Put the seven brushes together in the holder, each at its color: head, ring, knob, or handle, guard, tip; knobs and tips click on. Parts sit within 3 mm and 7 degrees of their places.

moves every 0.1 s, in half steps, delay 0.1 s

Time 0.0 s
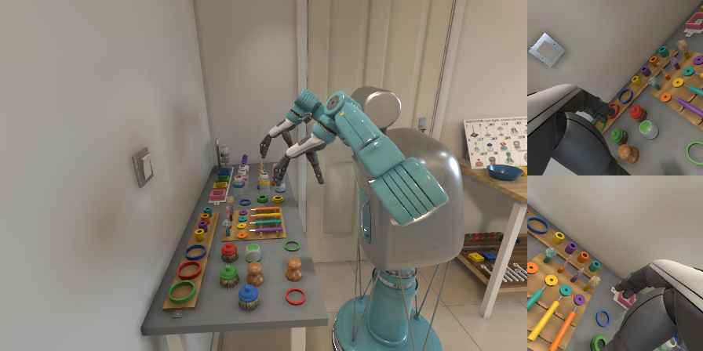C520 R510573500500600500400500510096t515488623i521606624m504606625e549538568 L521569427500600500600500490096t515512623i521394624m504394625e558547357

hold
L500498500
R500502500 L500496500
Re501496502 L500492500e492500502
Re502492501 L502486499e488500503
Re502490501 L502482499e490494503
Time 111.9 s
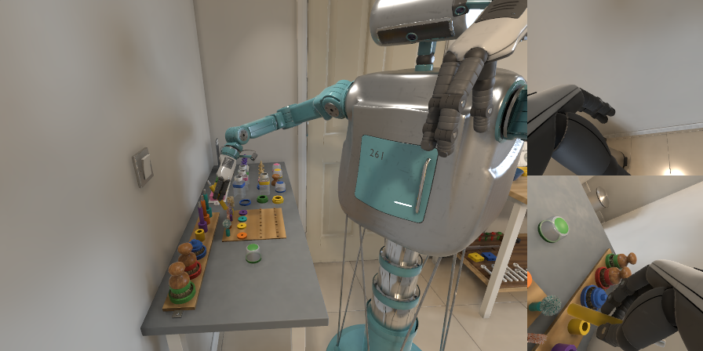C520 R454595464455589502496500400010t515534624i524559625m506558626e524543537 L554514327500600500582500557096t515512623i521394624m504394625e622505302

R456480471502502537500t499511497i499496499
R455496473502502537500
R457516473500502537500m500494498
R462544477499502532500
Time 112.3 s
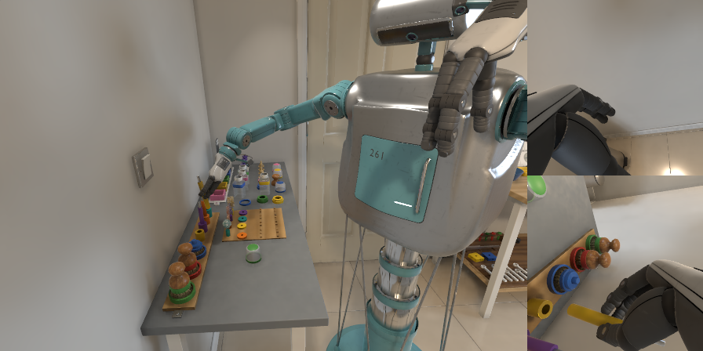C520 R443590458433574504494500400010t515534625i524559625m506559626e521545535 L554514327500600500582500557096t515512623i521394624m504394625e622505302

R474574482500502521500m500493497
R487582489501500512500
R496566495
R500540500
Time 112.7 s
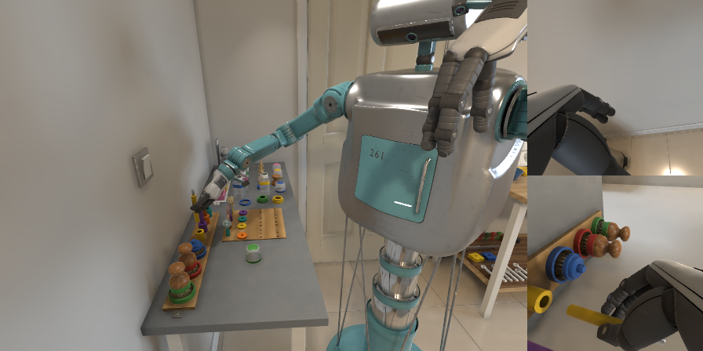C520 R437602454422562504493499400010t515534625i524559625m506559626e523561528 L554514327500600500582500557096t515512623i521394624m504394625e622505302

hold
hold
hold
hold
R500510500501500498500
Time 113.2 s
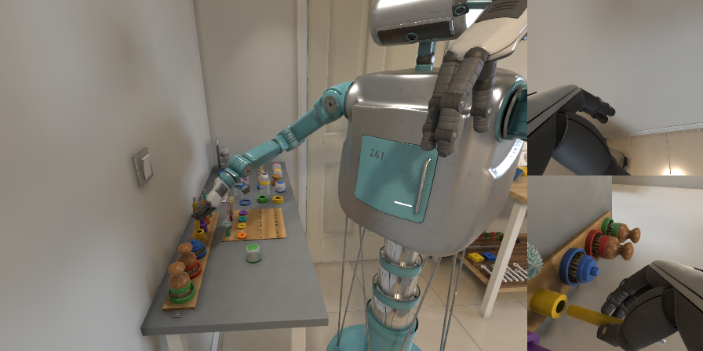C520 R437607454421561504494499400010t515534625i524559625m506559626e524563526 L554514327500600500582500557096t515512623i521394624m504394625e622505302

R500518500503502497500
R500522500
R501520498
R502512499
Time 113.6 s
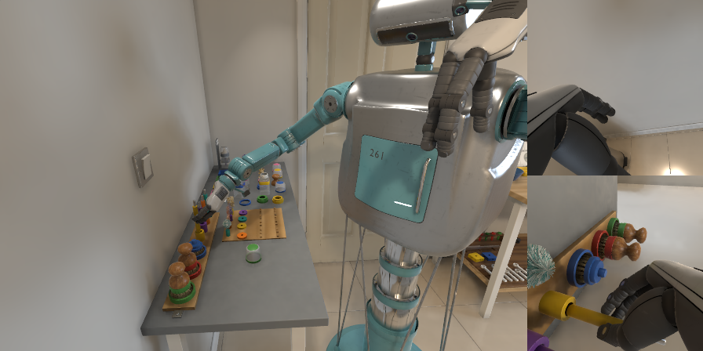C520 R437611454422562506493500400010t514534625i524558625m506559626e524565525 L554514327500600500582500557096t515512623i521394624m504394625e622505302

hold
hold
Rt502511497
hold
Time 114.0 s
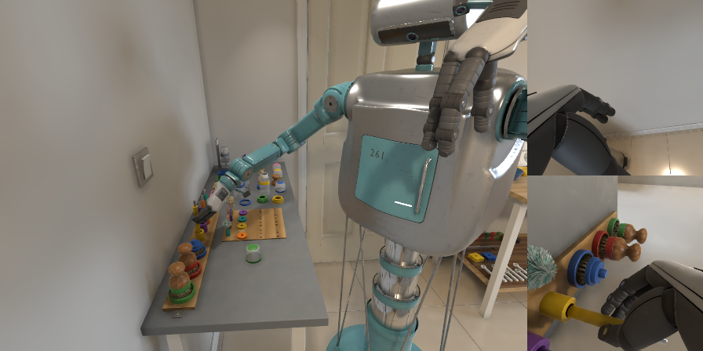C520 R437611454421562506493500400010t513534624i524558625m506559626e525566525 L554514327500600500582500557096t515512623i521394624m504394625e622505302

R500504500
R500494500
R498486501
R498480501499500498500
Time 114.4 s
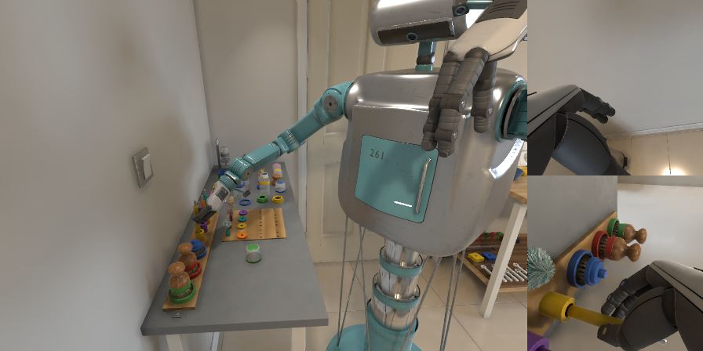C520 R437610454422562506493500400010t514534625i524558625m506559626e524565525 L554514327500600500582500557096t515512623i521394624m504394625e622505302

R500482500
hold
hold
R500500500
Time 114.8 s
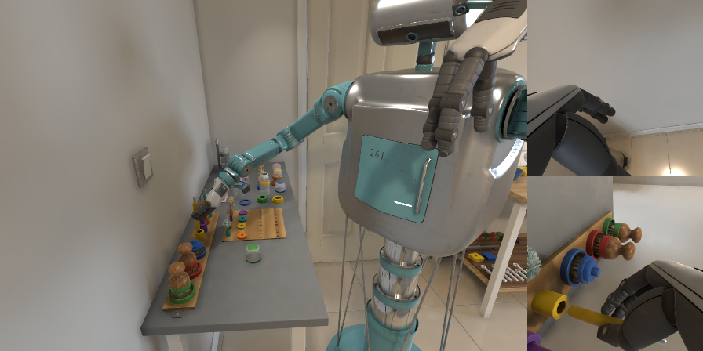C520 R437608454422563506493500400010t514534625i524558625m506559626e523563526 L554514327500600500582500557096t515512623i521394624m504394625e622505302

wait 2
R500502500501500498500
R500506500504500493500
R498508501505500490500t502512496
R500512500504498491500
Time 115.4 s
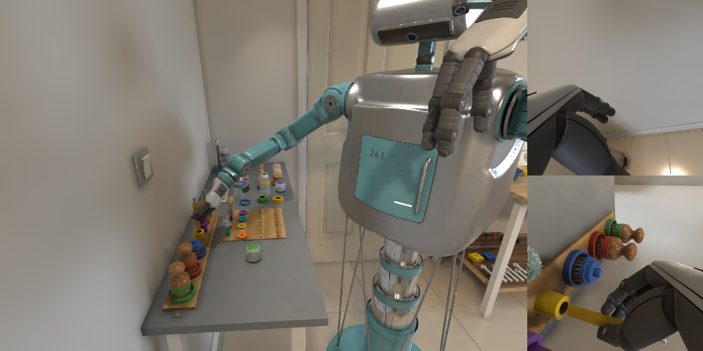C520 R437608454425565507493502400010t514534625i524558625m506559626e522562526 L554514327500600500582500557096t515512623i521394624m504394625e622505302

R500514500502500493500
R500516500
R499512498
hold
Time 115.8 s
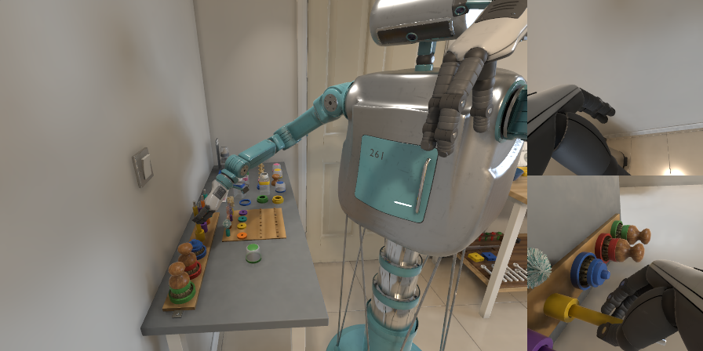C520 R437611454427568508493504400010t515534624i524559625m506559626e520562525 L554514327500600500582500557096t515512623i521394624m504394625e622505302

hold
hold
R500514500
R500530500
R500536500
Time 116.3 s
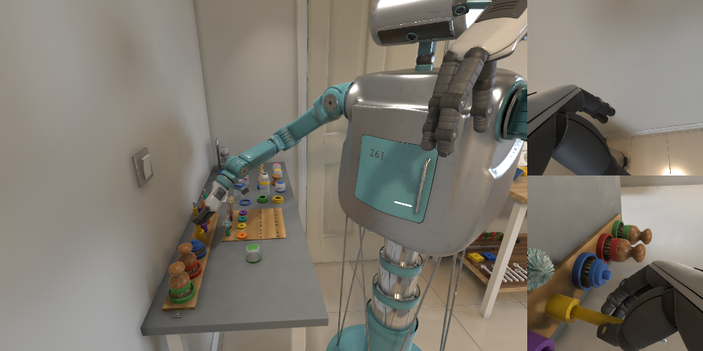C520 R437613454427568508493504400010t515534624i524559625m506559626e520562525 L554514327500600500582500557096t515512623i521394624m504394625e622505302

R502532499
R500518500t500511497i499495498
R500506500
hold
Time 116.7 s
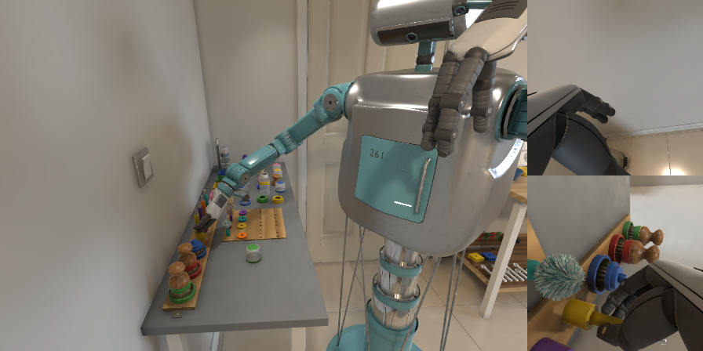C520 R437619454427568508493504400010t515534624i524559625m506559626e521565523 L554514327500600500582500557096t515512623i521394624m504394625e622505302

hold
R500500500500498500500t500506499i500498500m500496499
Rt501500500i500500501m500499500
Rt500499500i500501500m500501500
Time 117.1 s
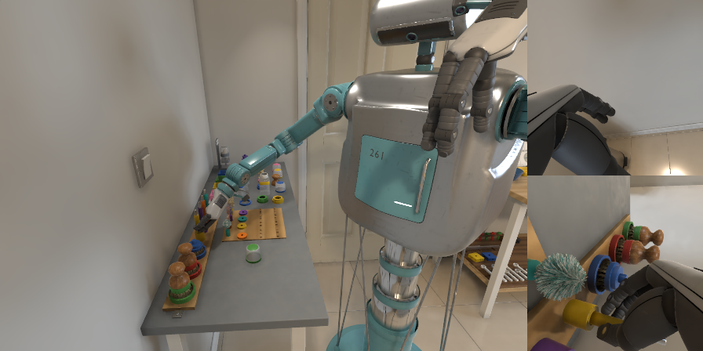C520 R437619454427568508493504400010t515534625i524558625m506559626e521565523 L554514327500600500582500557096t515512623i521394624m504394625e622505302

Rt500499499i500502499m500502499
Rt500498499i500503499m500503499
Rt500498500i500504500m500503500
Rt500494500i500507501m500507500
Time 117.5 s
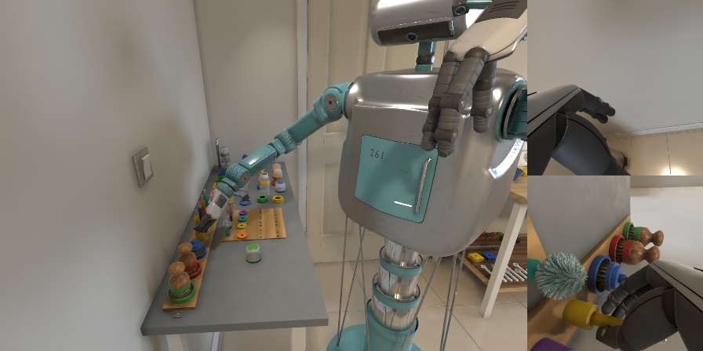C520 R437619454427568507494504400014t515532624i524560625m506561626e521565523 L554514327500600500582500557096t515512623i521394624m504394625e622505302

hold
hold
Rt500499500
R506492500
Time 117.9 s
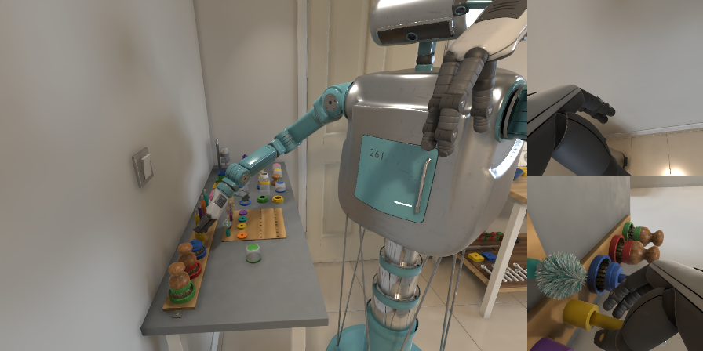C520 R437619454427568507494504400026t515526624i524567626m506567626e521565523 L554514327500600500582500557096t515512623i521394624m504394625e622505302

R514478498
R526460497e516494518
R538442495e522488525
R545432498e521480529
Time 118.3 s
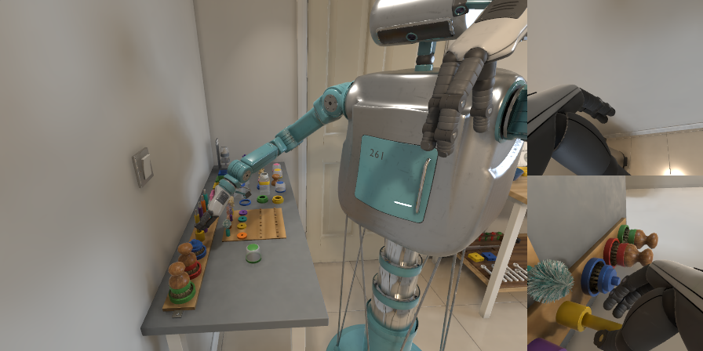C520 R440614454427568507494504400026t515526624i524567626m506568626e523564525 L554514327500600500582500557096t515512623i521394624m504394625e622505302

R544428500e517474530
R537438500e513476525
R527454499
R515474500
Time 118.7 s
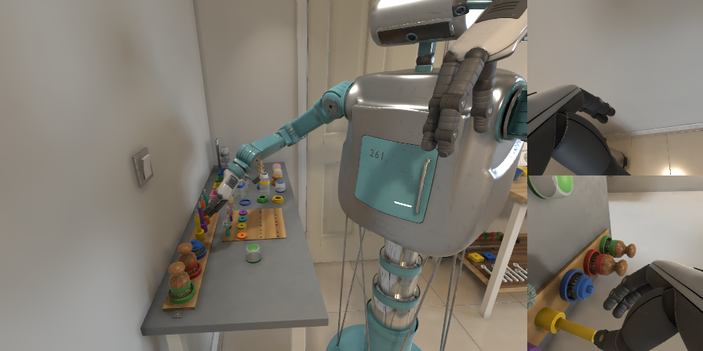C520 R449600453427568507494504400026t515526624i524567626m506568626e526559531 L554514327500600500582500557096t515512623i521394624m504394625e622505302

hold
hold
R500500500
hold
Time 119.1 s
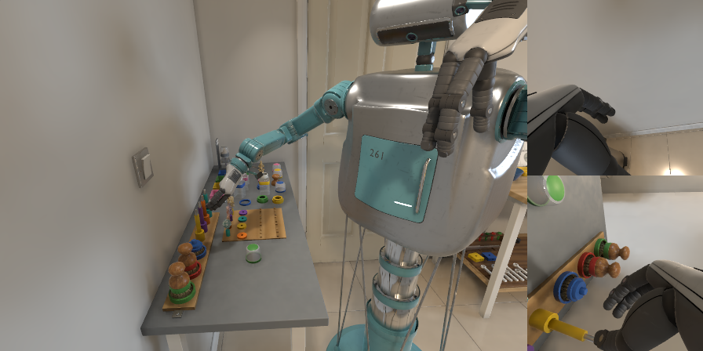C520 R451597453427568507494504400026t515526624i524567626m506568626e527558532 L554514327500600500582500557096t515512623i521394624m504394625e622505302

B500500499
B501502491
B502504477
B503507460
B505510447
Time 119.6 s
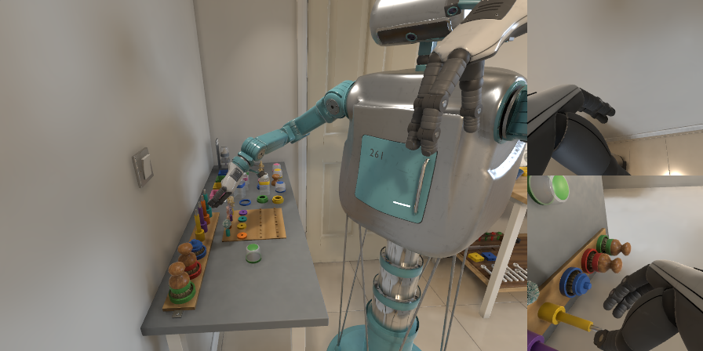C520 R452597459427568511489504401026t515526624i524567626m506568626e530558534 L550514328500600500585500553096t515512623i521394624m504394625e618505300

B506512438
B506513434
B506513434
B505511439
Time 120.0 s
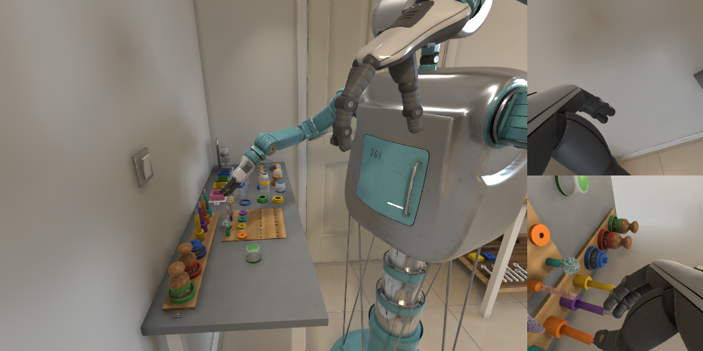C520 R461597482431568524470504405026t515526624i524567626m506568626e551557540 L532514334500600500593500536096t515512623i521394624m504394625e595505294

B505509448
B504507461
B502505476
hold
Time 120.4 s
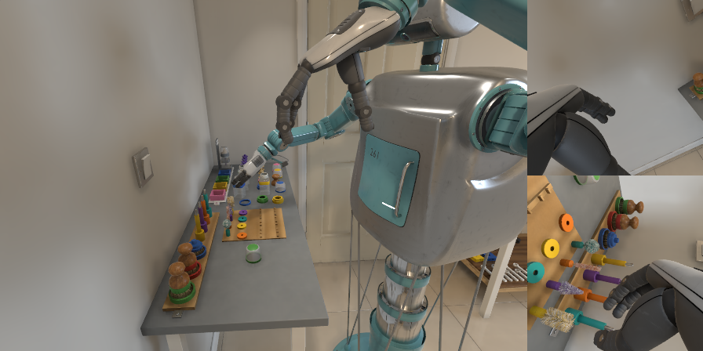C520 R470597497435568534457504410026t515526624i524567626m506568626e570557542 L519514341500600500598500522096t515512623i521394624m504394625e573505293

hold
hold
hold
hold
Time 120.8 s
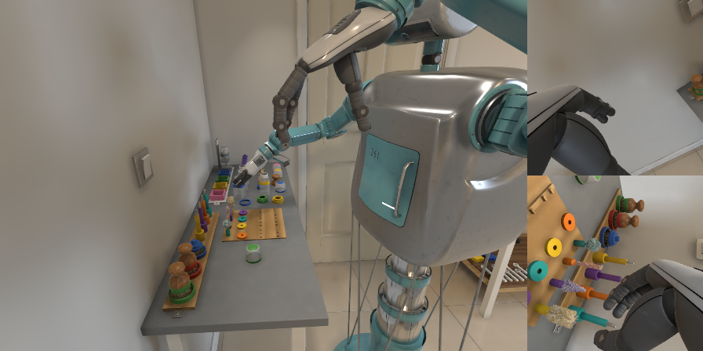C520 R471597498435568535456504410026t515526624i524567626m506568626e571558542 L519514342500600500598500522096t515512623i521394624m504394625e571505293

hold
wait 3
Rt500494501i499508501m499495497
Rt500482502i497521502m499482482
Rt500469501i493532500m499475463
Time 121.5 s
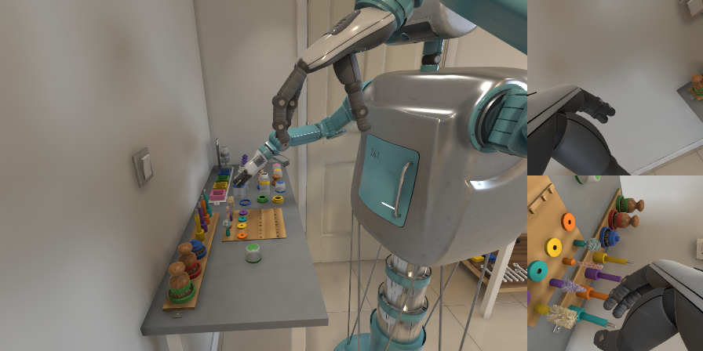C520 R471597498435568535456504410027t515526624i524568626m506567625e571558542 L519514341500600500598500522096t515512623i521394624m504394625e571505293

Rt500468498i494530497m500481458
Rt501477497i494519496m500495470
Rm501500484
Rt500495499m501500493
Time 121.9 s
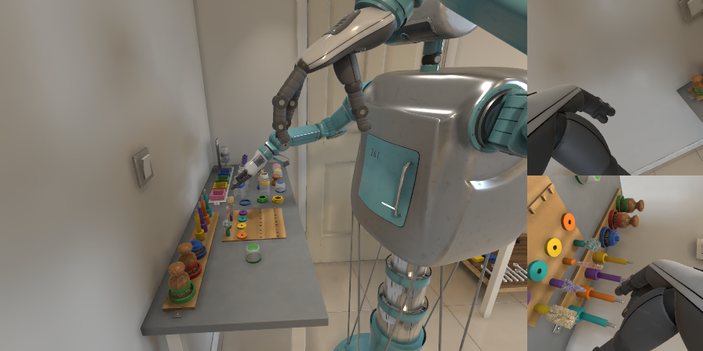C520 R471597498435568535456504410065t515492624i517602625m505543582e571558542 L519514341500600500598500522096t515512623i521394624m504394625e571505293

Rm501499496
hold
R499504498499500498500t500504501i500496501
R499516496496504493500t500509501i500491501
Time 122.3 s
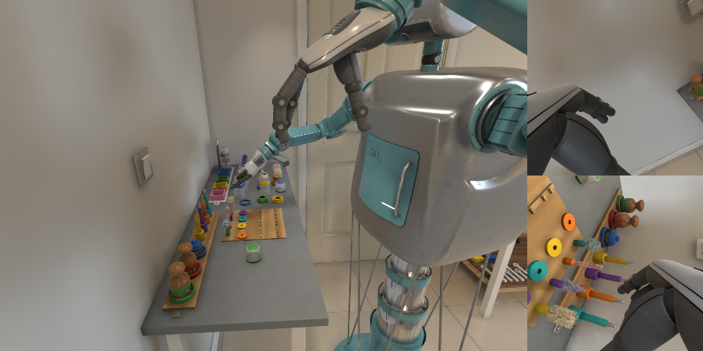C520 R471597498435568535456504410072t515488623i515605624m506543575e571558542 L519514341500600500598500522096t515512623i521394624m504394625e571505293

R498530492490508488500t500514501i500489501
R499546488484512482500t500513499i500487497
R498558486481516476500t500512494i500487490
R498564484480516473500t500510489i500492493
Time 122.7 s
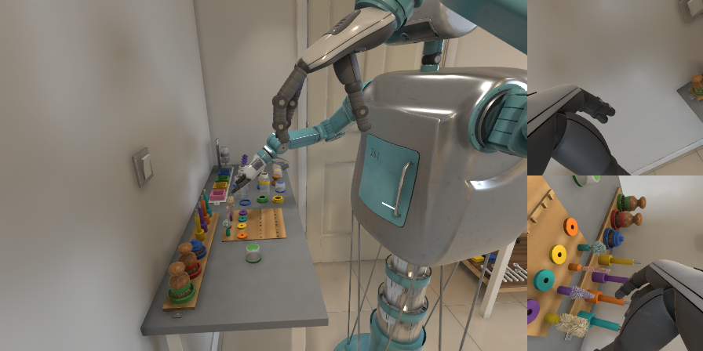C520 R471603496443575533452502412052t515501624i516593625m506543575e569561540 L519514341500600500598500522096t515512623i521394624m504394625e571505293

R498566484480516473500t500504494i500496493
R498564486480516474500t500502494i500498495
R499558488481514476500t500502499i500498499
R497544490484510482500t499501498i499500499
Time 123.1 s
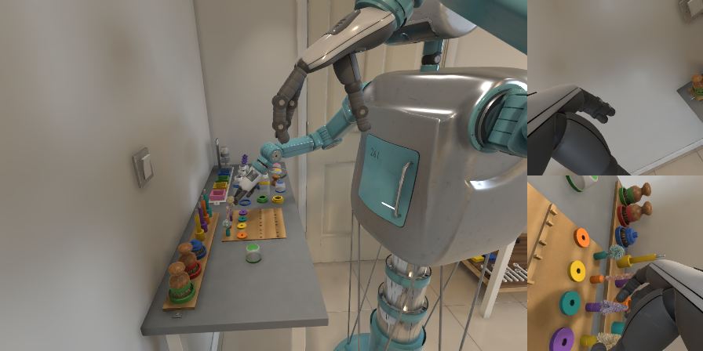C520 R472618493463589527442501419039t516510616i516583615m506543575e564567534 L518514341500600500598500522096t515512623i521394624m504394625e571505293

R498530494490508488500t499501498
Rt500500498i500500498
hold
R500500500500500500500t500500499
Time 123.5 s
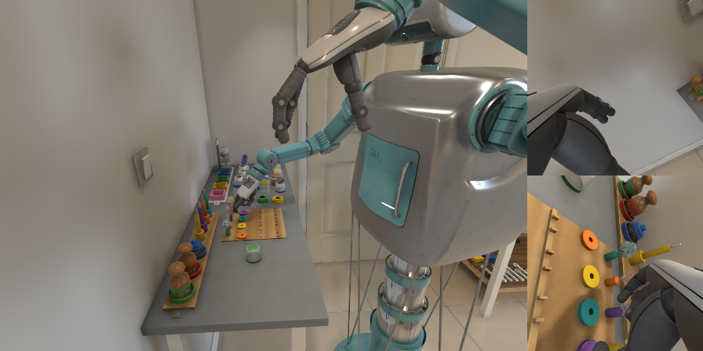C520 R472625491473594522437500422037t515511613i515583614m506543575e562570531 L518514341500600500598500522096t515512623i521394624m504394625e571505293

hold
Rt500501498i500499498
R498514499t501505494i501495494
R495534495
R493548490t501504496i501495497
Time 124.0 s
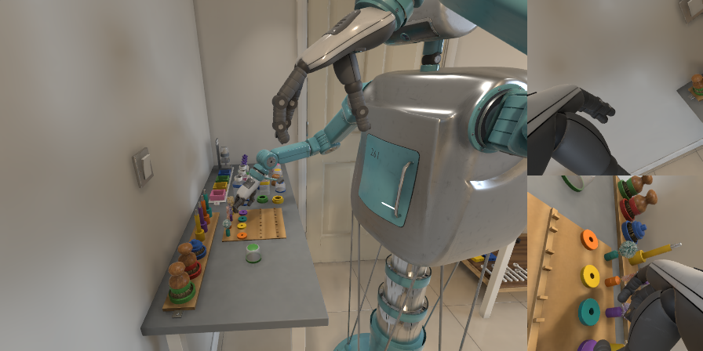C520 R471626491473594522437500422034t515513610i516581611m506543575e562571531 L519514341500600500598500522096t515512623i521394624m504394625e571505293

R490552486t501504498i500496499
R491542490t501505500i500495500
R496526495i500495500
R499512498t500504500i500495500
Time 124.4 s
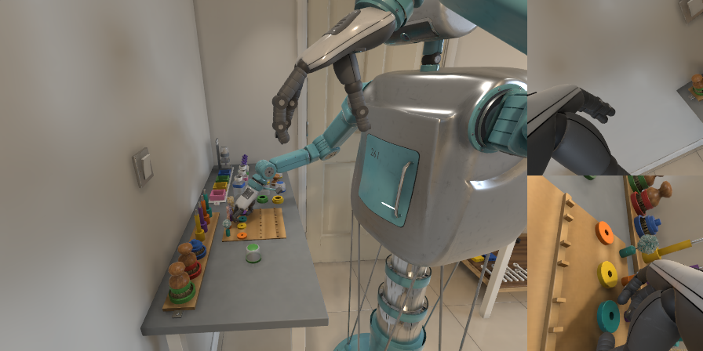C520 R470635489474594521437500422026t516518606i516575608m506543575e560575526 L518514341500600500598500522096t515512623i521394624m504394625e571505293

Ri500495501
hold
Ri500500501
Rt500499500i500499500m500500499
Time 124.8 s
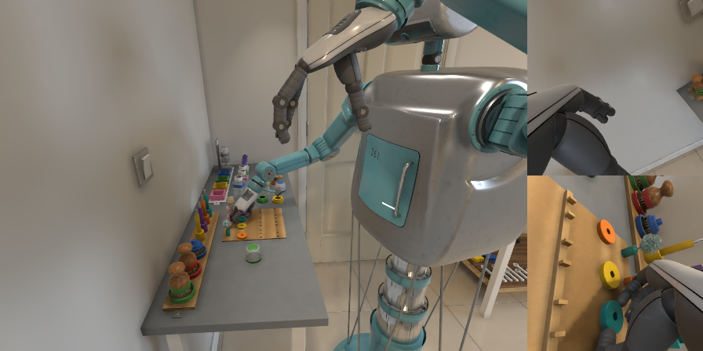C520 R469636488473594521437499422020t516522606i517570607m506543575e560576525 L519514341500600500598500522096t515512623i521394624m504394625e571505293

Rt500502499i501496498m500500497
Rt500504499i501494498
Rm500500497
Rt501505499i501494499m500500497
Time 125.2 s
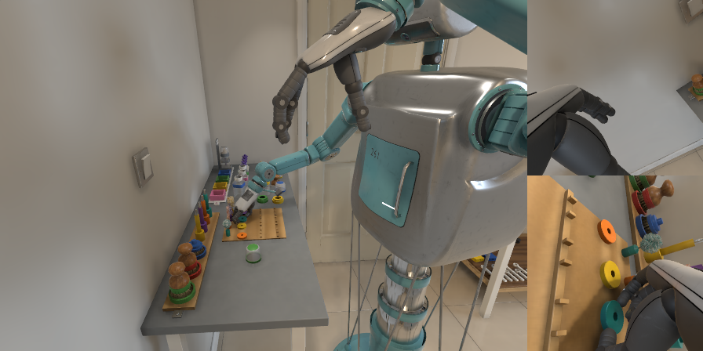C520 R469636489473594521437499422019t516523606i517569606m506543572e560576525 L519514341500600500598500522096t515512623i521394624m504394625e571505293

Rm500500497
Rt501505499m500500497
R502504501t501504499m500500497
R502498501t500503499i500495500m500500497
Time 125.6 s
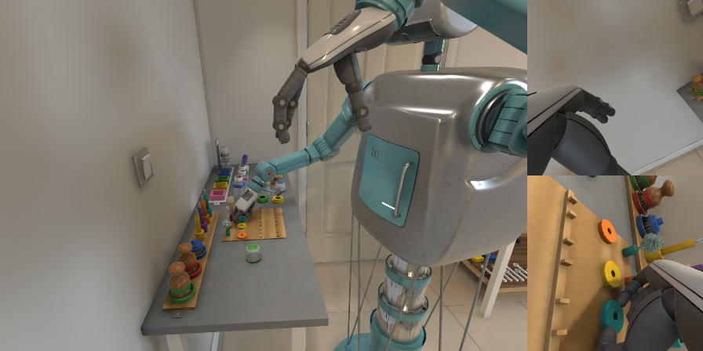C520 R469636489473594521437500422018t517524606i517569606m506543569e560576525 L519514341500600500598500522096t515512623i521394624m504394625e571505293

R502488501t500502499i500496500m500500497
R502468501t500501500m500500497
R502446501t499500500i501497499m500501499e502486516
R502420501m500501501e500476523
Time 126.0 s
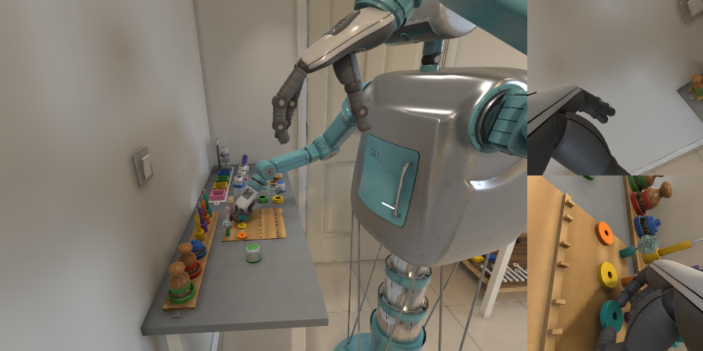C520 R470633489473594521437500422017t517524606i517569608m507543565e560574526 L518514341500600500598500522096t515512623i521394624m504394625e571505293

R501402502m500500502e494466529
R490394503i500497499m500500502e481462526
R475398507e468464518
R449410512e449470502
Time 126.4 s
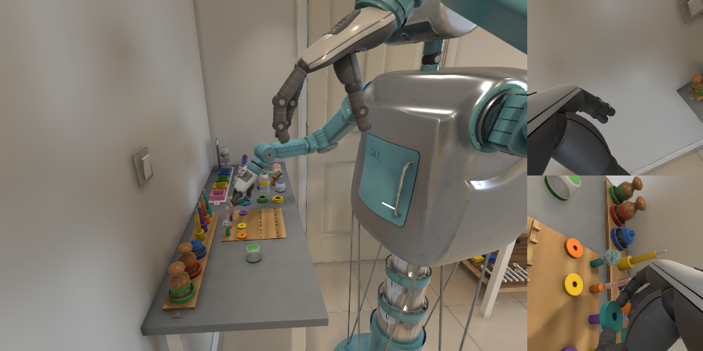C520 R469614489473594522437500422018t517523607i517569608m506544566e559568532 L519514341500600500598500522096t515512623i521394624m504394625e571505293

R427426515e435480485
R409452518
R400474520
R398490521
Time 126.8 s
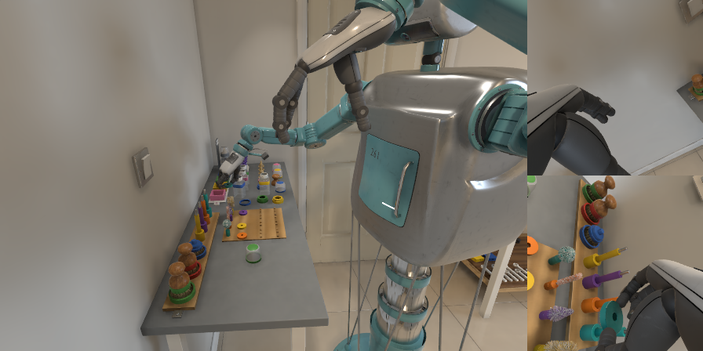C520 R455599492474594522437500422018t517523607i517569608m506544567e546564529 L519514341500600500598500522096t515512623i521394624m504394625e571505293

R406500519
R427504513
R453502509501500502500
R478502504
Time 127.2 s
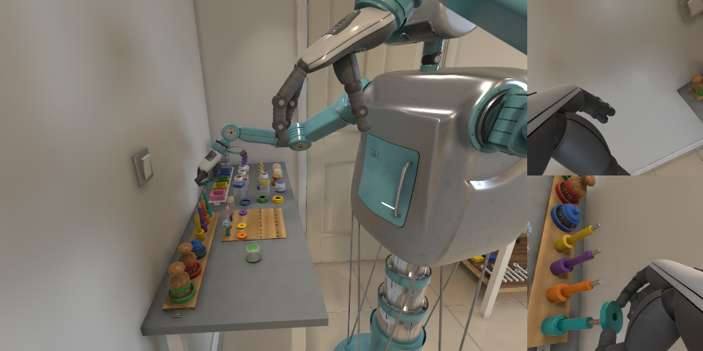C520 R436598496474594521437500422018t517523607i517569608m506544567e531561518 L518514341500600500598500522096t515512623i521394624m504394625e571505293

R494502502
hold
hold
R501512502
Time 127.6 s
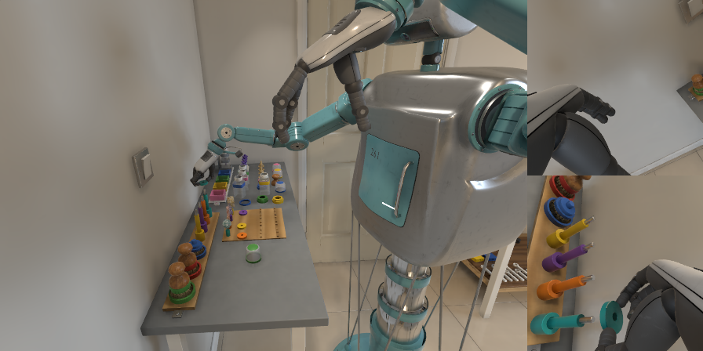C520 R433598496473594521437500422018t517523607i517569608m506544567e529560516 L519514341500600500598500522096t515512623i521394624m504394625e571505293

R501522502498500501500
R500526500
R500524500
R500524500
